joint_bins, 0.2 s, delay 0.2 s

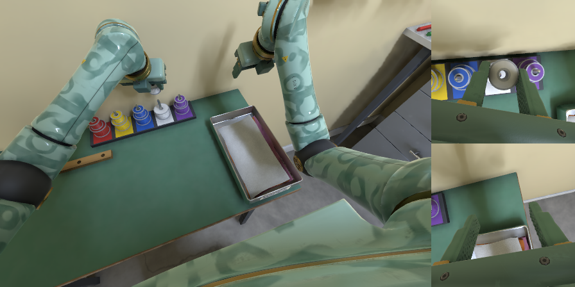R joints 41 13 -4 112 134 147 129, 562 -276 170, 50 -1 -87, -1 -100 0, 65. L joints 68 4 -53 78 64 -105 69, 627 -6 143, 49 -14 -86, -28 -96 0, 34. Torso joints 302. Base. Head -20 57. Camera 146 -24 524, 51 -19 -84, -35 -94 0

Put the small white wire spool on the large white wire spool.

128 128 128 128 128 128 128 150 125 129 127 128 125 133 126 56 128 128 128 128 128 128
